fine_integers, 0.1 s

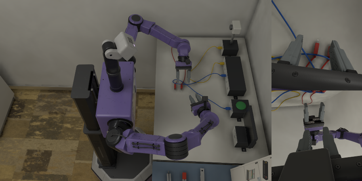R 457 74 913, -26 90 -34, -95 -30 -8, 26. L 415 248 836, 2 -65 -76, -100 -2 0, 56. Base. Camera 238 -763 2224, -7 56 -83, 100 4 -6
45701,7433,91278,-17360,11949,11396,2637,41459,24780,83578,18307,-17932,6803,5585,0,0,0

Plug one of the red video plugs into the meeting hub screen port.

45639,7948,91267,-16899,12904,11777,2637,40745,25264,82670,17590,-18581,6422,5585,-3,-1,1
